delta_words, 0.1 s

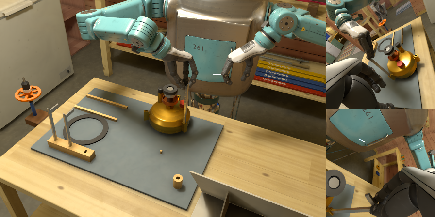R 81 571 819, 26 91 -32, 84 -5 54, 0, tips 15 36 124, 21 50 125, 4 52 124. L 246 565 846, 0 100 0, 98 0 22, 34, tips 15 -22 124, 21 -71 125, 4 -72 125. Base. Camera 792, 1 64 77, 100 -1 0

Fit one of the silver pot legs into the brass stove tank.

R down 2 tipaway 0t504518493i499489496m500496498 L close 1t500500500i500500500m500500500 B500500500
